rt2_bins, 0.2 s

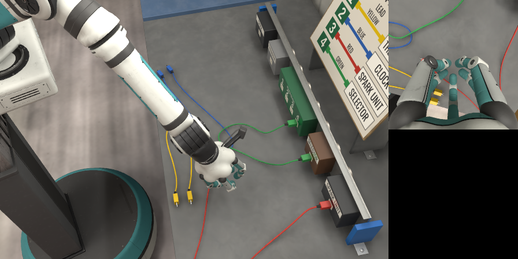R 488 -468 89, 36 -4 -93, -67 -70 -23, 24, tips 0 -20 147, 19 -6 147, 12 16 147, -12 16 147, -19 -6 147. Base. Camera 231 -938 1016, 21 56 -80, 90 -43 -7

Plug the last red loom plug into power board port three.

0 116 138 123 154 128 140 216 128 128 128 128 128 128 128 128 128 128 128 128 128 128 128 128 128 128
